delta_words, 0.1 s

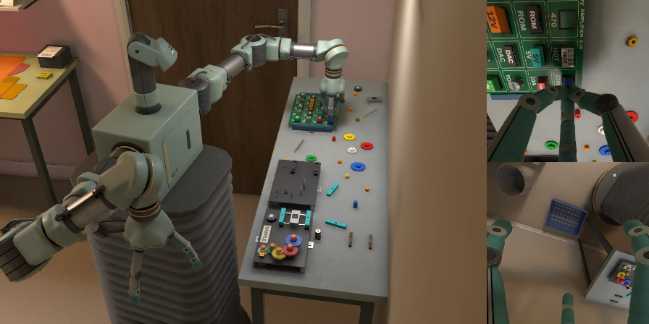R -213 843 806, 0 100 0, 38 0 92, 142, tips 0 -82 147, 71 41 147, -71 41 147. L 276 1095 1803, 0 100 0, 95 0 30, 0, tips 0 7 148, 7 -4 148, -7 -4 148. Base. Camera 1164, -3 59 81, 100 4 0

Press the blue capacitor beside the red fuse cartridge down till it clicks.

Rt500500500 L down 7t500494497i493504496m507504496 B500500500
